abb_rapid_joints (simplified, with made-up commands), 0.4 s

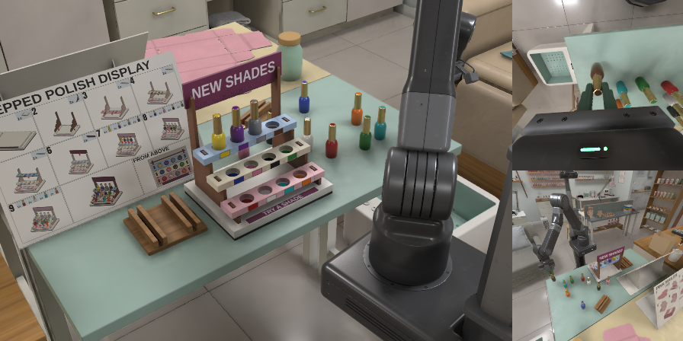R joints 56 45 81 13 46 -58, 352 -473 120, 22 -3 -98, 11 99 0, 17. Torso joints 539. Base. Camera -408 765 921, 62 -53 -58, -67 -74 -3
MoveAbsJ [55.5,45.2,81.5,13.5,45.6,-57.8], v10, fine, tool0;
g_MoveTo 17.1;
Set_torso [538.7];
Set_base [0.0,0.0,0.0];

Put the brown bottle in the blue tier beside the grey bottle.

MoveAbsJ [46.6,35.4,88.5,11.3,46.8,-47.1], v300, fine, tool0;
g_MoveTo 13.2;
Set_base [-0.1,-0.1,0.0];
